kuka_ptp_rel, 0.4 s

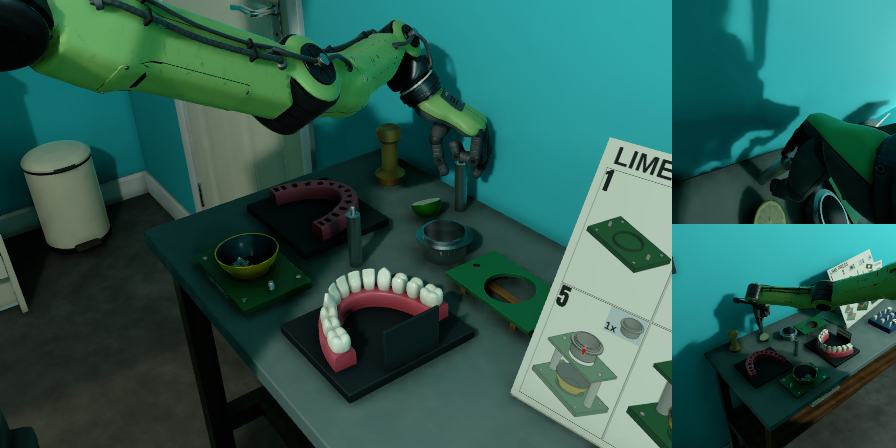R joints 36 48 38 -82 87, 409 -697 74, 0 0 -100, -48 -88 0, 21, tips 15 22 124, 15 72 125, 6 43 74, -10 40 66. Torso joints 759. Base. Camera -551 -330 589, 85 -14 -51, -20 -98 -7

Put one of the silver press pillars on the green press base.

PTP_REL {A1 0.05, A2 0.07, A3 -0.02, A4 -0.02, A5 -0.08}
GRIP(15.6)
SET_thumb({thumb_x 0.1, thumb_y 4.0, thumb_z 0.0})
SET_index({index_x 0.0, index_y -3.0, index_z 0.0})
